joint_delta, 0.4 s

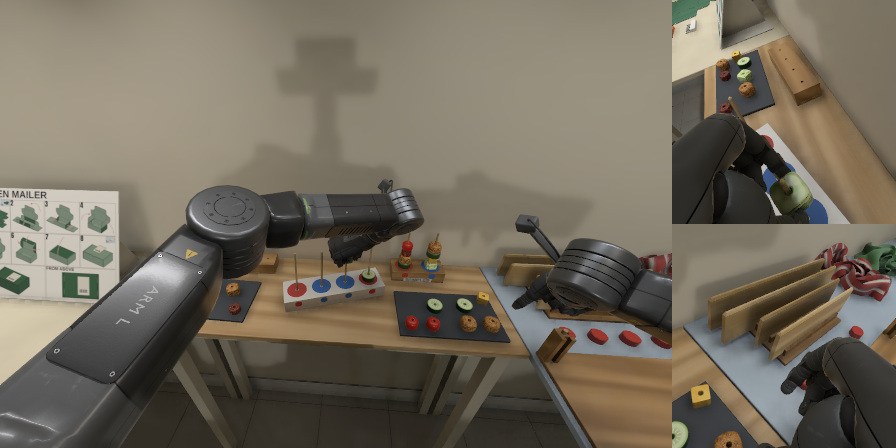R joints 80 61 -75 117 -134 96 -63, 498 -319 140, 30 17 -94, 50 -87 0, 31, tips 15 15 125, 15 79 125, 6 43 74, -10 40 66, -21 40 59. L joints 100 -1 -109 58 75 -105 158, 591 71 128, 34 4 -94, 11 -99 0, 18, tips 15 -22 124, 15 -66 126, 6 -44 67, -10 -41 60, -21 -41 54. Torso joints 333. Base. Camera 89 12 547, 83 14 -54, 16 -99 0

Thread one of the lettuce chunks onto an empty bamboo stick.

R502500501501502502499501t500500500i500501500m500500500r500500500l500500500 L425498493494450534532485t500495499i501506499m500500500r500500500l500500500 T499 B500500500
